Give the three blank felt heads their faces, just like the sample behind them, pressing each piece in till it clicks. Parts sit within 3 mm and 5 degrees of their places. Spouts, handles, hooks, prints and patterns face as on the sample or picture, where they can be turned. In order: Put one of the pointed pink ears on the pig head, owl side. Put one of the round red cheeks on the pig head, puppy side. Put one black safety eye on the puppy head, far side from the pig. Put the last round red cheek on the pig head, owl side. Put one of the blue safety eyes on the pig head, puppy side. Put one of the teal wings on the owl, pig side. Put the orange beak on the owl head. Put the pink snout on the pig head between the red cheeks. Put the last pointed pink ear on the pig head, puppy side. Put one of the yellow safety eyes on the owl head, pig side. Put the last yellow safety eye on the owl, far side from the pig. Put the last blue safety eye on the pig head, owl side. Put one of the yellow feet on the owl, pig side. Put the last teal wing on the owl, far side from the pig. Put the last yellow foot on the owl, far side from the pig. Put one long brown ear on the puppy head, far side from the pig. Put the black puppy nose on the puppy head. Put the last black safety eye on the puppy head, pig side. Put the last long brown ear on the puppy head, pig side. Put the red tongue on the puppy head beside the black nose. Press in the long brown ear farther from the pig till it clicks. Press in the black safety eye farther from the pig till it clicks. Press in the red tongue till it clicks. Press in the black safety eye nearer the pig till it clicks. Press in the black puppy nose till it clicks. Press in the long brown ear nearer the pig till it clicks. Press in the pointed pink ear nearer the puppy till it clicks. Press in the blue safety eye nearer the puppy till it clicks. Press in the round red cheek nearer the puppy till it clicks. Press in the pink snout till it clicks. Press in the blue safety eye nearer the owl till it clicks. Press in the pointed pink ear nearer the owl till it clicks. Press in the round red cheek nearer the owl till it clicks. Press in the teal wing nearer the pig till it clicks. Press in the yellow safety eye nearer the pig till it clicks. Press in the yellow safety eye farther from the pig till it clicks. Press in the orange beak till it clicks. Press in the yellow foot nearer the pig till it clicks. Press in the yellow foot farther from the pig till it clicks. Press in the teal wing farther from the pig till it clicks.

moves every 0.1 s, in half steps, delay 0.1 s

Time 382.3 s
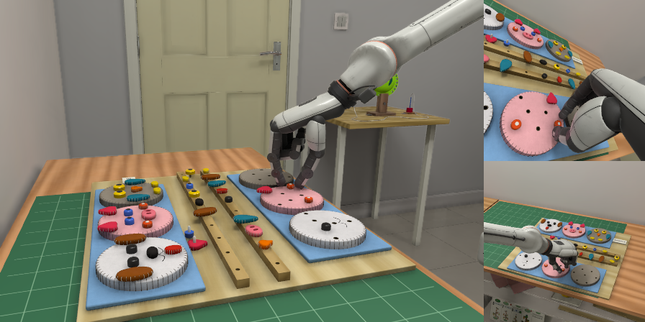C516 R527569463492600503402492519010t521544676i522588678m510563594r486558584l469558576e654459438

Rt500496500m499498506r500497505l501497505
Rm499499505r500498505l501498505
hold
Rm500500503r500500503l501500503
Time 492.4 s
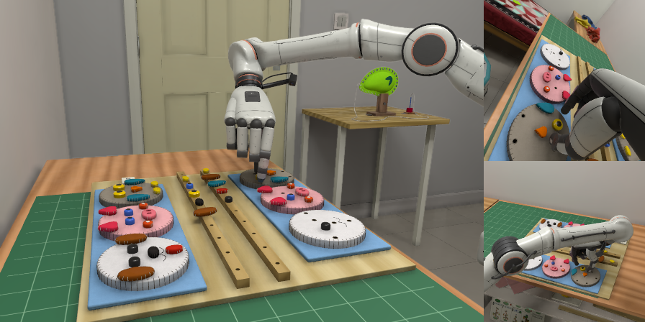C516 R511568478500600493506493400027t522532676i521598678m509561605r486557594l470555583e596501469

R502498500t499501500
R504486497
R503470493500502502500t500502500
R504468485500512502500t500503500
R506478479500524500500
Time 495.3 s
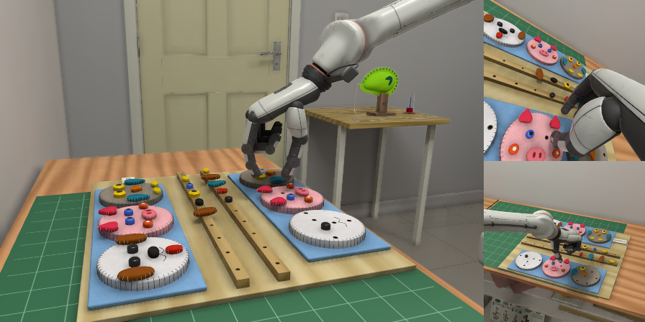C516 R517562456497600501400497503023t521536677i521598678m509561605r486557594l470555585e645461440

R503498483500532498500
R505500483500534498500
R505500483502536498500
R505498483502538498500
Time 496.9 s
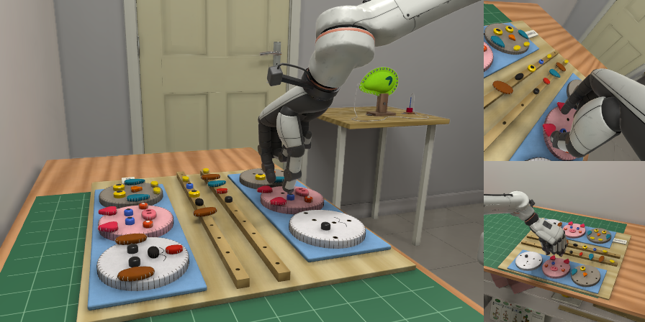C516 R520562443500600500457500590023t521536677i521598678m509561605r486557594l470555585e634464431

R505508485
hold
hold
hold
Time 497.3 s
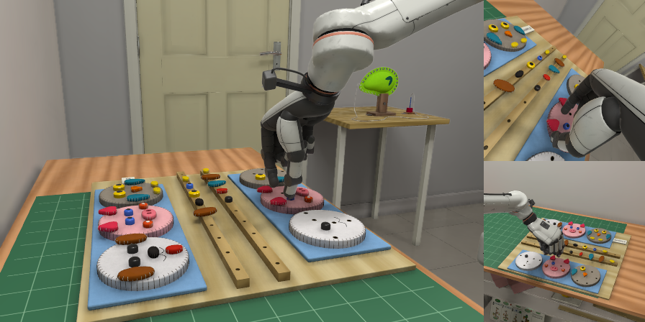C516 R520564440501600500461500592023t521536677i521598678m509561605r486557594l470555585e633464430

R502498500
hold
R502504502500502500500
R502510502
R500516502500502500500
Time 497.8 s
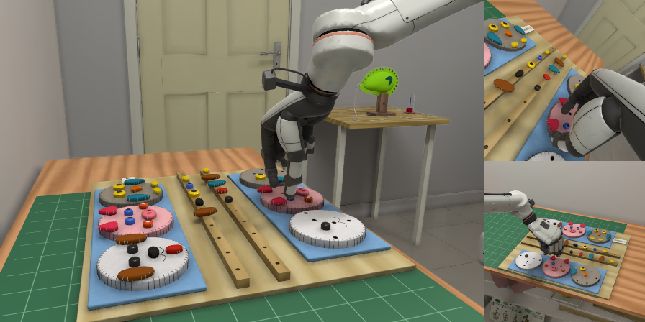C516 R520564440501600500461500592023t521536677i521598678m509561605r486557594l470555585e632465430

R500518500
R502518500
R502514502
R502506502
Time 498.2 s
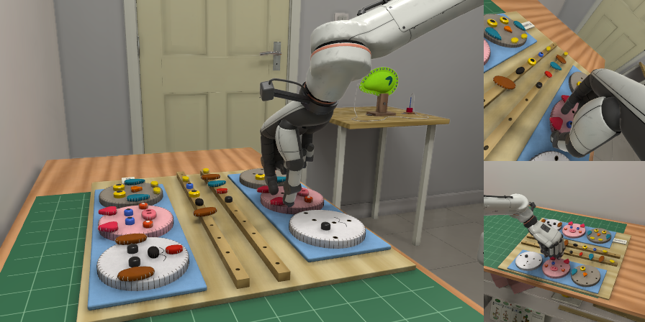C516 R520568440501600500462500593023t521536677i521598678m509561605r486557594l470555585e630465429

hold
hold
Rt500504500i500497500
Rt500505500i500496500
Rt500505500
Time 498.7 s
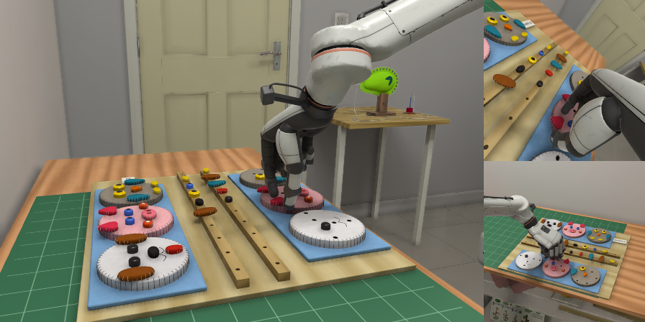C516 R520569440501600500462500593022t521536677i521597678m509561605r486557594l470555585e630465429

Rt500505500i500496500
Rt500504500i500496500
Rt500504500i500496500
Rt500504500i500496500
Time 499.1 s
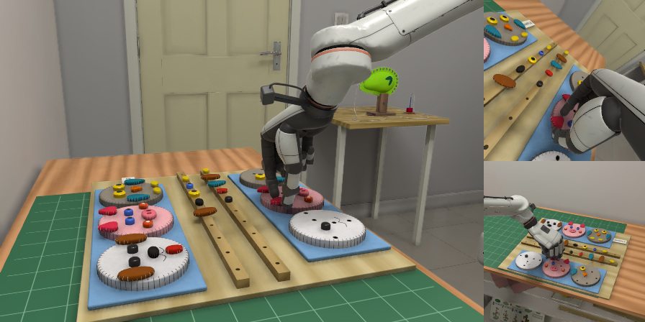C516 R520569440501600500462500593012t521543677i522592678m509561605r486557594l470555585e630465429

Rt500504500i500496500
Rt500505500i500496500
Rt500501500i499500500
Rt500502499i500498499m500500498r500500498l500500498
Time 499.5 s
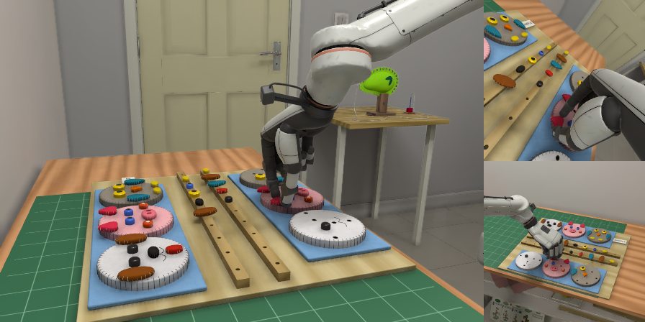C516 R520569440501600500462500593008t521546677i522589678m509561606r486557594l470555585e630465429

Rm500500496r500500497l500500497
Rt500504499i500496499r500500496l500501497
Rm500500496r500501497l501501497
hold
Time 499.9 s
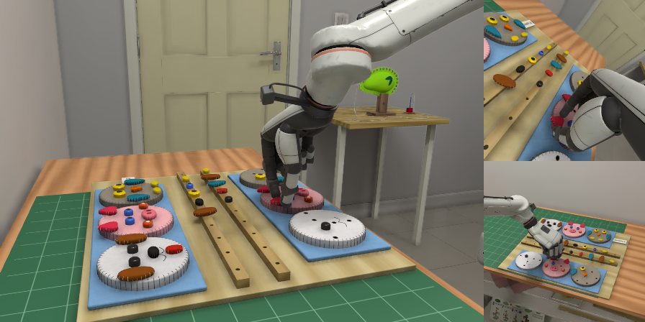C516 R520569440501600500462500593008t521546677i522589678m509562601r486558590l470556581e630465429

Rr500501498
hold
R500500500500502500500
R500500500500504500500
R502500502500506500500
R502500502500508500500
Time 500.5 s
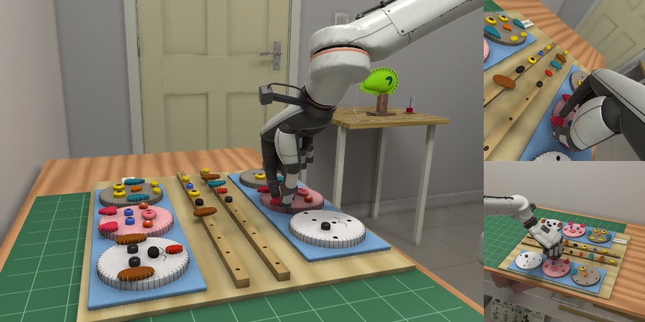C516 R520569440501600500464500593008t521546677i522589678m509562600r486558589l470557580e630466429

R502498500500508500500
R502500500500508500500
R500500502500506500500
R500500502500504500500
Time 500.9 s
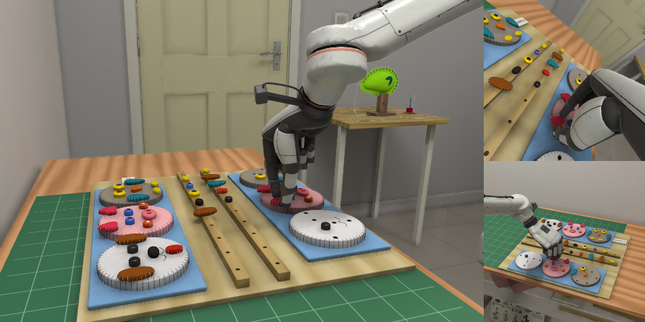C516 R520569440501600500470500595008t521546677i522588678m509562600r486558589l470557580e628466429

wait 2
Rt501503500i500499500
Rt500501500
Rt500499500i500501500
Rt500498500i500502500
R502500500t500498500i500503500
Rt500497500
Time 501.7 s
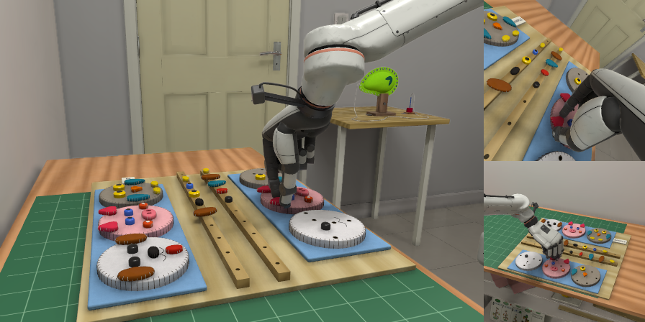C516 R520569440501600500471500596009t521545677i522589678m509562600r486558589l470557580e628466429

Rt500491500i499507500m500500501r500500501l500500501
Rt500491500i499509500m500500503r500500503l500500502
Ri499510500
Rt501498500i500508500m500500503r500500503l500500502
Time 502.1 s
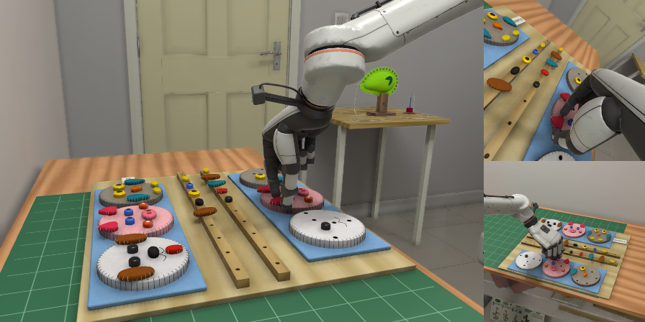C516 R520569440501600500471500596022t521536677i521597678m509562602r486558590l470557582e628466428

Rm499500502r500499502l500499502
Ri500503500r500499502
Rm500500501
Ri499500500m500500501l501500501
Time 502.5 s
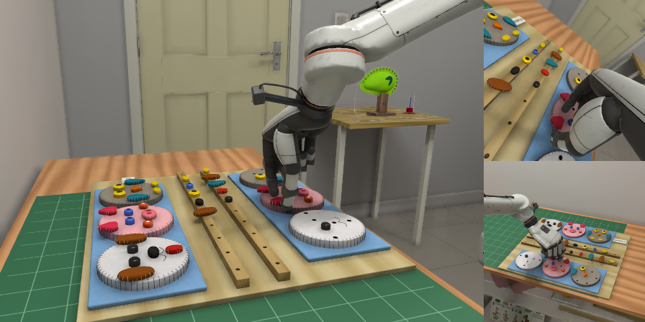C516 R520569440501600500471500596025t521535677i521603678m509562605r486557594l470556584e628466428

Ri499499500
Ri499498500
Ri500497500
R502494502
R500480502i500497500
R494468503500496500500i500497500
R481468507500488500500i500497500
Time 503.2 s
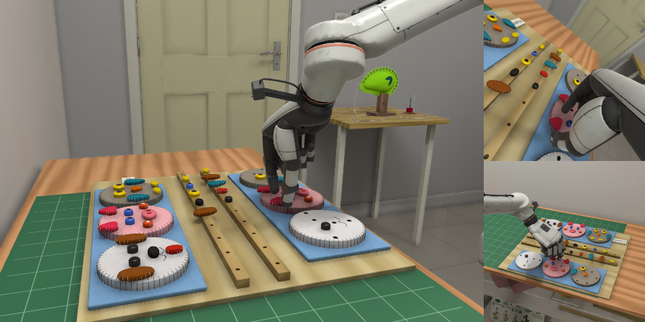C516 R520566440501600500470500596024t521535677i521600678m509562605r486557594l470556585e628466429

R471476511500480500500
R468486514502470502500
R466492514502466502500
R464496514500466502500
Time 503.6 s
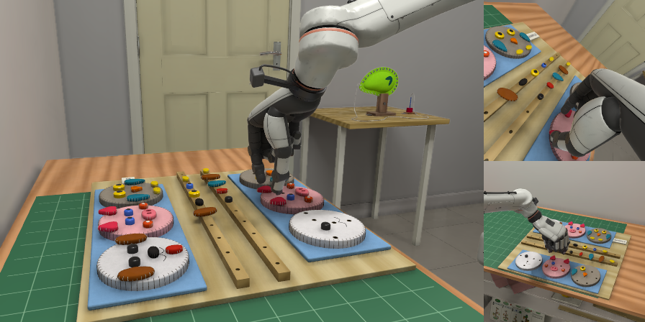C516 R514562443502600501454499589023t521535677i522598678m509562605r486557594l470556585e629466430

R460496515501466504500
R458498515503464506500
R458498517503464504500
R460498517501464504500
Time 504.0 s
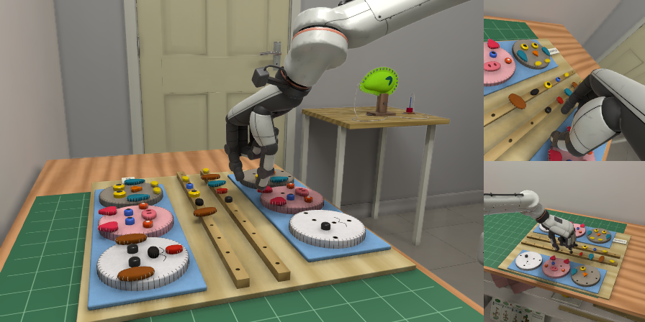C516 R503562447500600503429498571023t521535677i522598678m509562605r486557594l470556585e627466433

R460498515499464504500
R460498515501466504500
R460498515501466506500
R460498517501466506500
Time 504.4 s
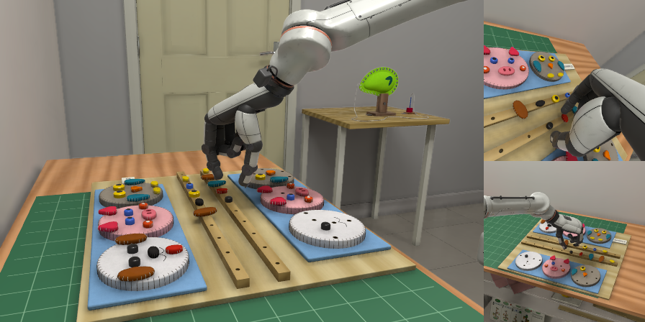C516 R494562450499600503413497549023t521535677i522598678m509562605r486557594l470556585e624468436

R460496517499466504500
R460498517499464504500
R460498517499464506500
R466498514499466504500
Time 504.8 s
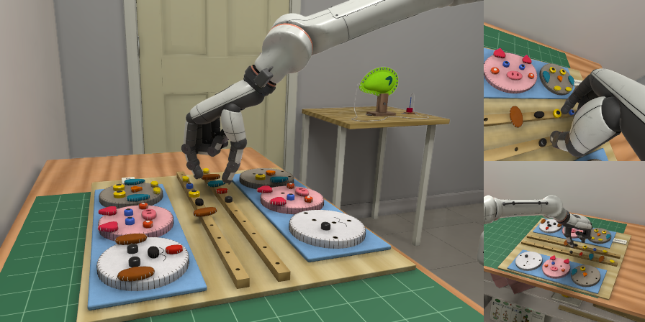C516 R484562453496600503403496524023t521535677i522598678m509562605r486557594l470556585e619471440

R472500513499470504500
R475502510499474504500
R479504510499480504500
R485508505
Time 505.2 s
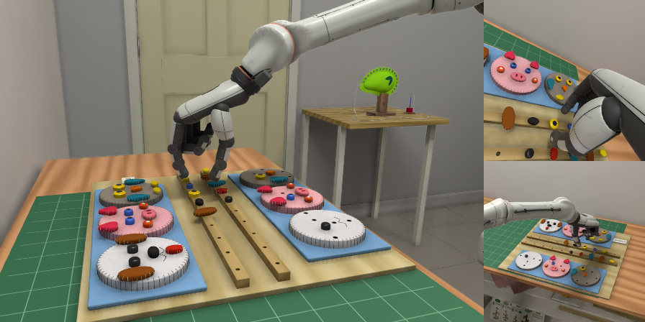C516 R479563456494600502400494505023t521535677i522598678m509562605r486557594l470556585e615474443

R490510504
R498506500
hold
R502498500
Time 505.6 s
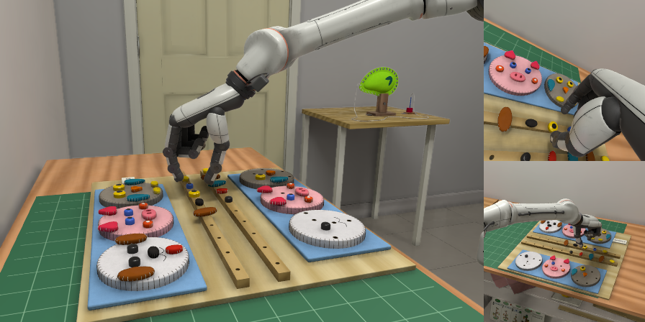C516 R477565456494600501400494503023t521535677i522598678m509562605r486557594l470556585e612475444

hold
R502502500
R502512500
R502520500
R500526500
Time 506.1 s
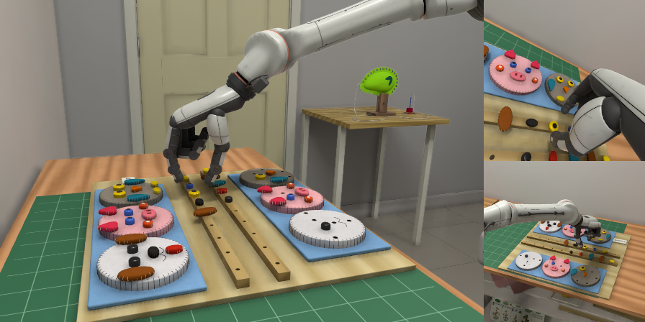C516 R477567456493600501400493504023t521535677i522598678m509562605r486557594l470556585e612476444

R500526500
R502520500
R502512500
R502506500
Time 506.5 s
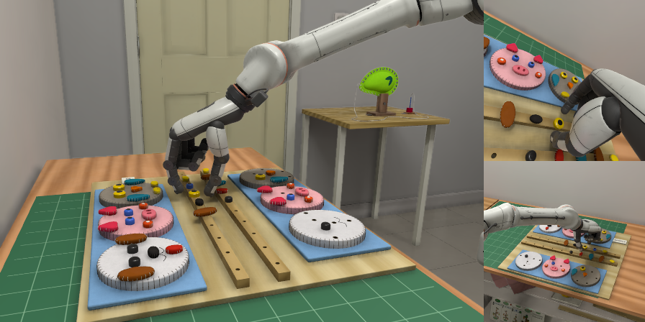C516 R477572456493600501400493504023t521535677i522598678m509562605r486557594l470556585e610477444

hold
hold
Rt500502499
Rt500506499i500495500
Rt500506500
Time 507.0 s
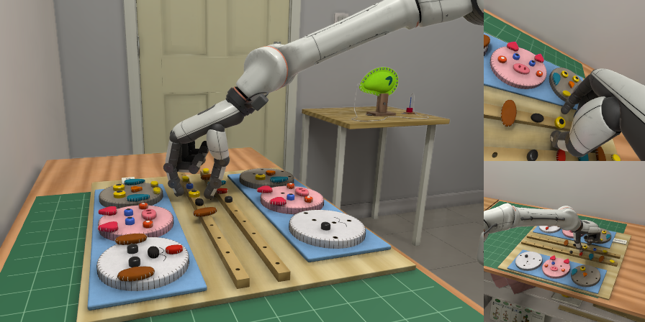C516 R477573456493600501400493504021t521538676i522598678m509562605r486557594l470556585e610477444

Rt500504500
Rt500503500i500495500
Rt500504500i500495500
Ri500495500
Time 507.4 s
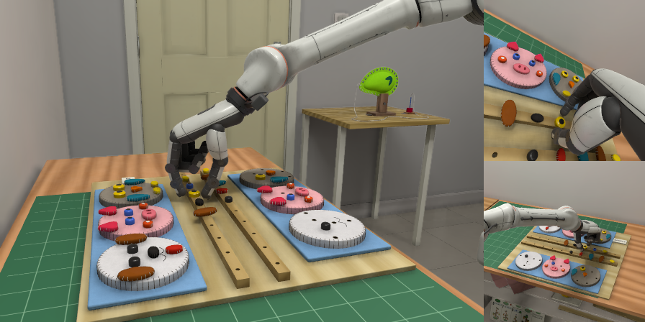C516 R477573456493600501400493504014t522542676i522592678m509562605r486557594l470556585e610477444

Rt500504500i500495500
Rt500504500i500495500
Rt499504500i500494500
Rt500502499i500497499
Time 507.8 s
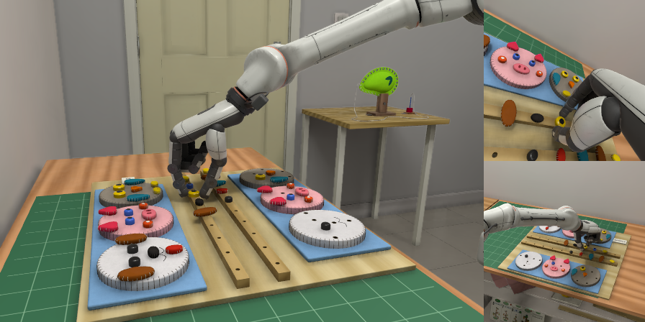C516 R477573456493600501400493504008t522546677i522588679m509562605r486557594l470556585e610477444

Rt500506498i501494498m500500496r500501496l500500497
Rt501506498r500500496
R502494500t501509498i501493498m500500495r500500496l501500496
R502486500t501508498m500500495r500500496l501501496
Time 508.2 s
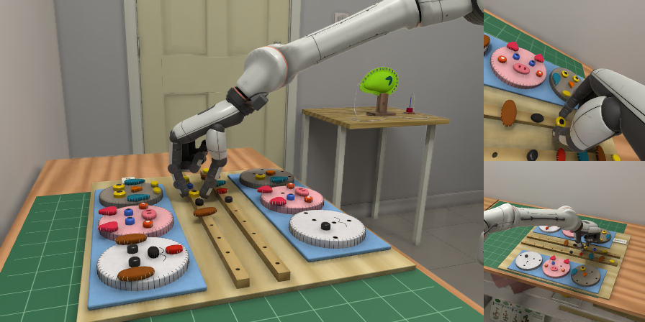C516 R477573456493600501400493504007t521546677i522586678m509562602r486557590l470556582e610477444

R502476500r500500496
R502468500m500500496r500501496l500501497
R510462508500498500500m500500496r500501496l500501497
R520458519500494500500
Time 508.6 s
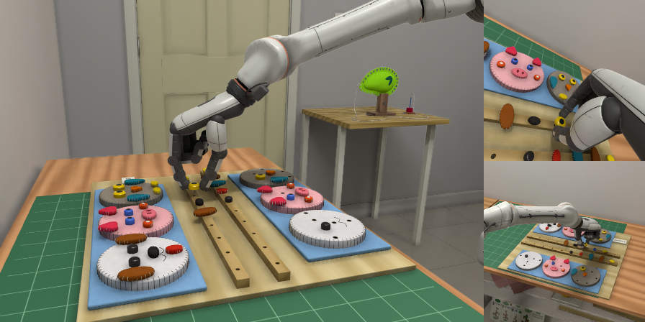C516 R477568456493600501400493503007t522546676i522586678m509562597r486558586l470557578e612476444

R532468533500484500500m500500496r499501497l500501497
R542482545500474500500
R552494554500468498500m500501497r499502498
R560496563498466500500
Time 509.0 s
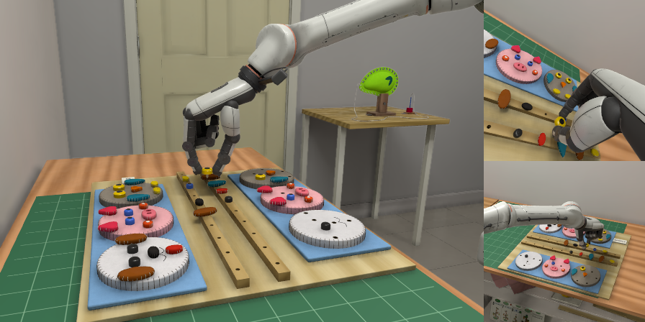C516 R484562464493600501401493489007t522546676i522587678m509563593r486559582l469558575e617473447

R564500566498466500500
R565500568498466498500
R562500564497466496500
R562500562500466498500
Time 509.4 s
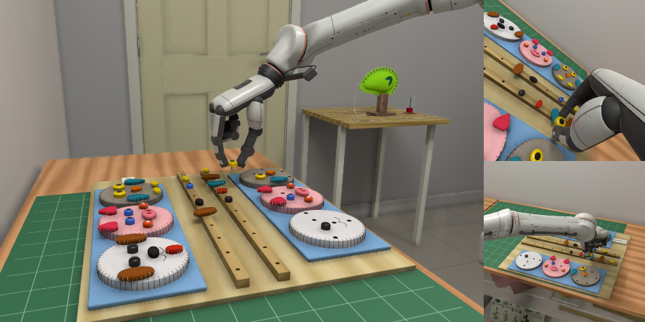C516 R499562480493600498408493461008t522546676i522587678m509564592r486560582l469558574e622472456

R552504552500472498500
R539506538499478496500
R524512524499486496500
R515514514
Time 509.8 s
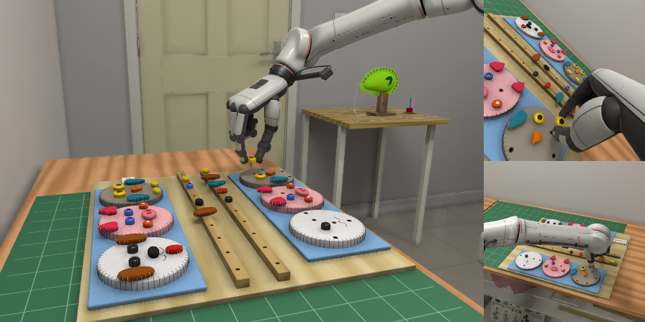C516 R508563488493600497416493446008t522546676i522587678m509564592r486560582l469558574e622473460

R509510507
R504504501500500498500
R502500500
hold
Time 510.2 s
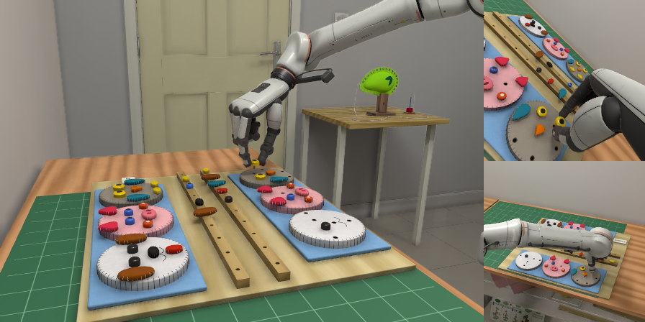C516 R509565490494600497416493445008t522546676i522587678m509564592r486560582l469558574e621474462

hold
R502502500
R502510500
R502514500
R502510500
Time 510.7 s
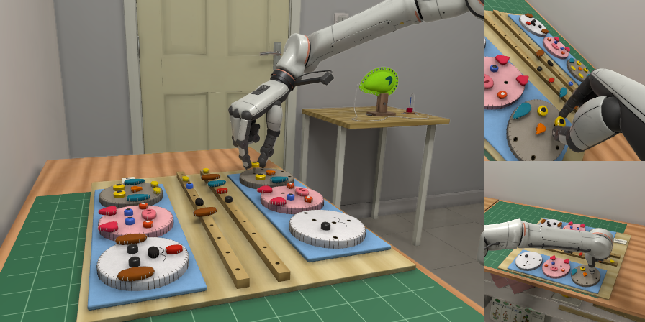C516 R509567490495600497416494445008t522546676i522587678m509564592r486560582l469558574e621474462

R502506498
R502504498
R502504500
R502500500
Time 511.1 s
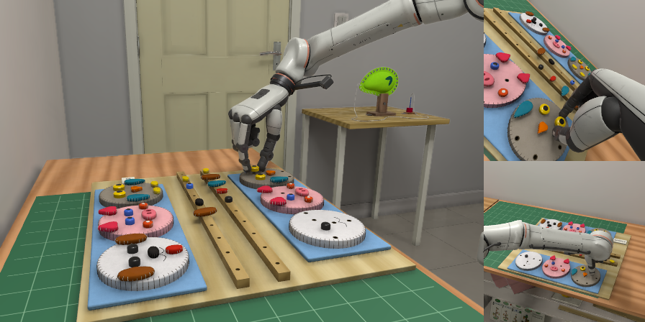C516 R509569489494600497416494445008t522546676i522587678m509564592r486560582l469558574e620475462

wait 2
Rt501505499i501495499
Rt500501500i500499500
Rt500499500i500501500
Rt500499500i500501500
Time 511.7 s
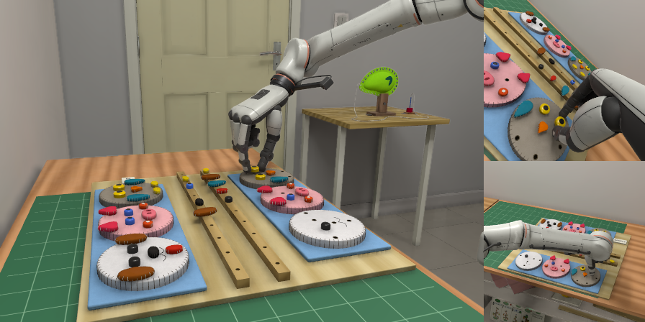C516 R509569490494600497416494445008t522546677i522587679m509564592r486560582l469558574e620475463

Rt500498500i500502500
Rt500497500i499502500
Rt500493500i499506500m500500503r500499502l500499502
Rt500490500i499508500r500498506l501497504
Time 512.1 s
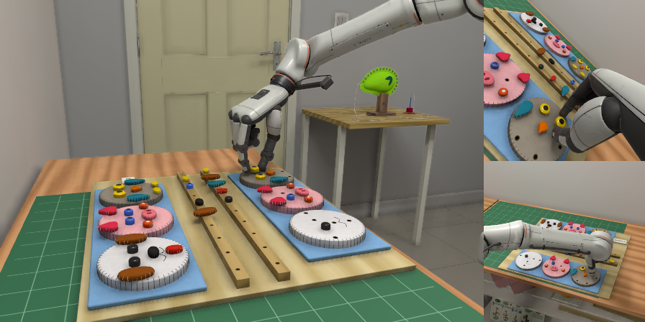C516 R509569490494600497416494445011t522544677i522589679m509564592r486560582l469558574e620475462

Rt500490500m500496507r500499506l501496505
Rt500492500m500499505r500499503l501499506
Rr500500503l500500505
Rm500500503r500500503l500501504
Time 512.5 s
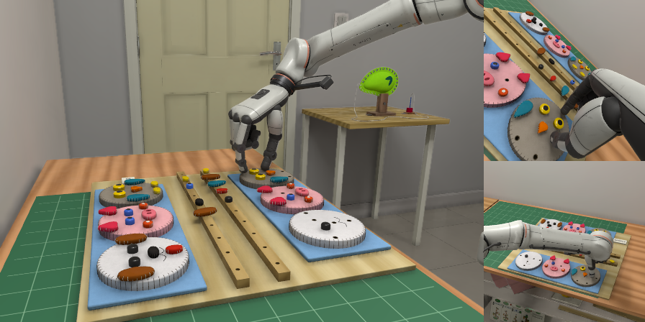C516 R509569490495600497416494445025t521533676i521597679m509561598r486558588l470555580e620475462

Rt500499500i500500499m500500503r500500503
Rm500500503r500500503l501500502
Rt499500500m500500503r500500503
Rt500501500m499500503
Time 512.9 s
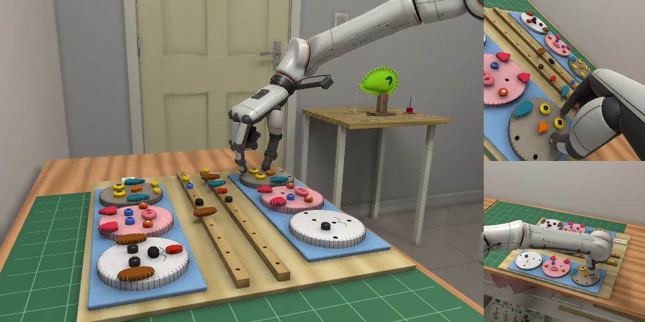C516 R509569490495600497416494445026t521532676i521598678m509561601r486558591l469555584e620475462

Rm499500503r500499502
R500496500t500502500i500498500m500501503
R498482498t500508500i500492500m500501502
R490470492t500511500i500489500
R463466476500506502500t500511500
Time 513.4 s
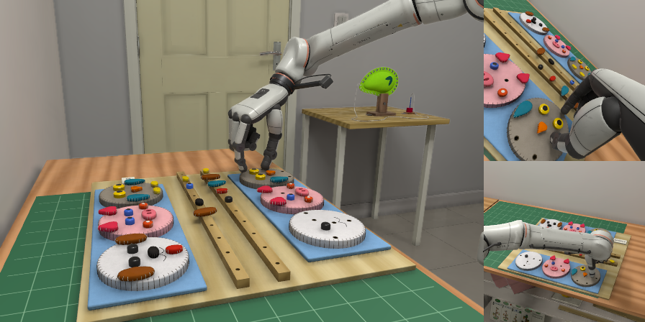C516 R509568490495600497416494445023t521535676i522596678m509562605r486557594l470555585e620475462

R436474460500510502500t500503500
R418484447500512502500t500502500
R413494446500512502500i500497499
R411498444498512502500t501510497i502490497m500500497r500501497l500501497
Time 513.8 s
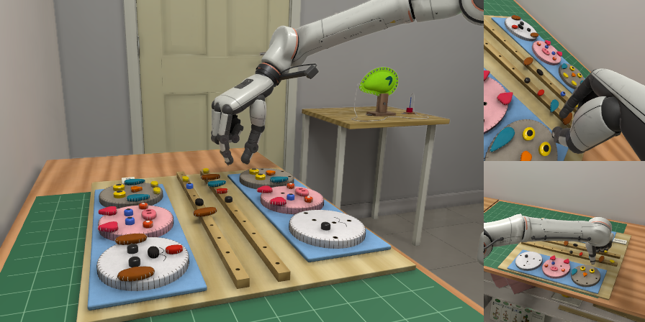C516 R496562482494600497413493451010t521544676i522587678m509562605r486557594l470555585e615477460

R418500449499512504500t500501500i500499500m499500500r500501500l500501500
R429500455501512506500t501508498i501494499m500500498r500500498l500500498
R445502465501510506500t499497502i499506502m500500502r500500502l501499502
R463504476501506504500t500503499i500498499m501500500r500499500l501500500
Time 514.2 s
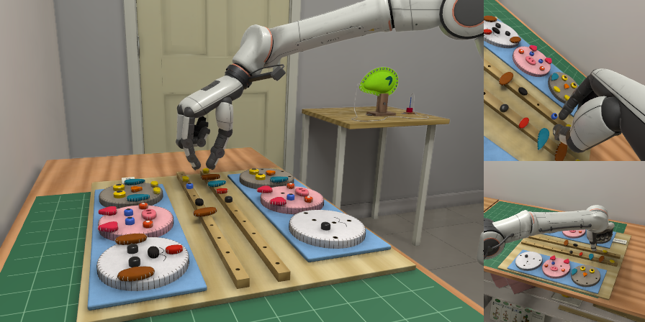C516 R476562471493600497409493460001t522550675i523581677m509562604r486557592l469556583e604485456

R481508487t499496501i499505501m500500502r500500502l500500501
Ri499503501
Rl500500501
hold
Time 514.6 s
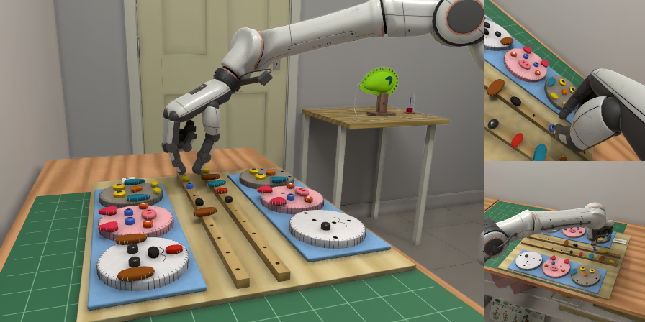C516 R472564469493600498408492461004t522548676i522585677m509562606r486557594l469556584e602486456

hold
R502510500
R502522500
R502530500
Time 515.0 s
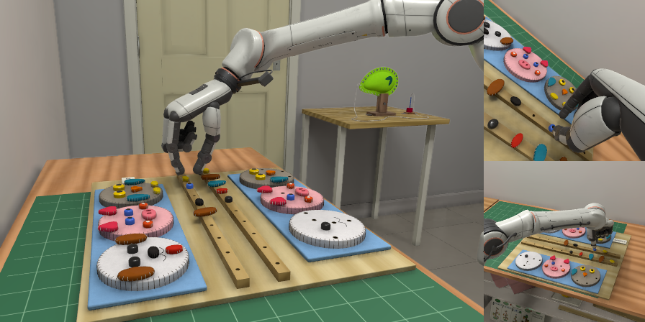C516 R472566469492600498408492461006t521547676i522586678m509562606r486557594l470556585e602486456

R502528500
R502524500
R502518500
hold
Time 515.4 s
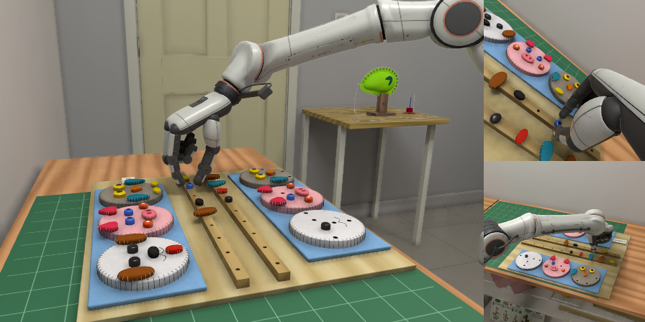C516 R472572469492600498408492461006t521547676i522586678m509562606r486557594l470556585e601488456

R502500500
hold
hold
Rt500502500i500497500
Rt500504500i501495500
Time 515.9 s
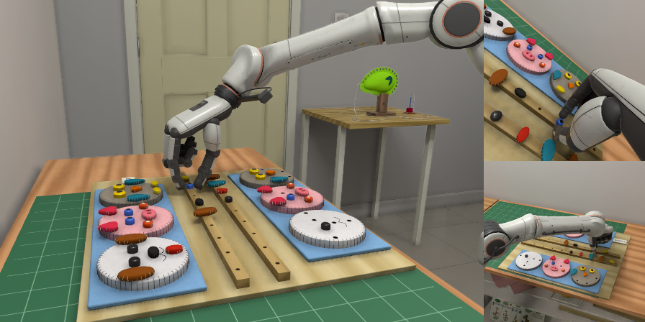C516 R472573469492600498408492461006t521547676i522586678m509562606r486557594l470556585e601488456

Ri501495500
Rt500504500i501494500
Rt500502500i500497499m500500499r500500499l500500499
Rt501505498i501494497m500499495r500500496l501500496
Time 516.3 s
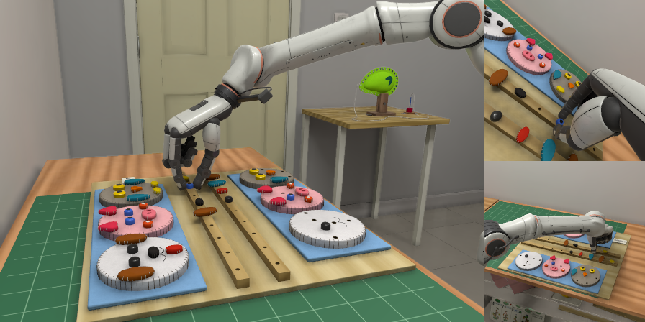C516 R472572469492600498408492461002t521549677i523583679m509562606r486557594l470556585e601488456

hold
R502492500t501508498i501492498m500500495r500500496l501501496
R502482500i501493499m500500495r500500496l501501496
R502470500r500500496
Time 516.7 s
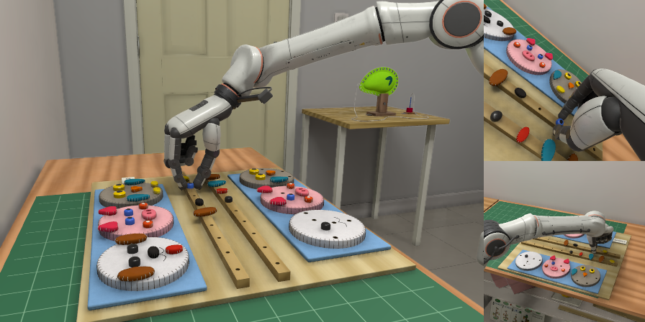C516 R472572469492600498408492461002t522549676i523582678m509562600r486557590l470556580e601487456

R506464497m500500496r500500496l500501497
R515462495500494500500m500500496r500501496l500501497
R527464493500488500500
R535474492500478500500m500501496r499501497l500501497
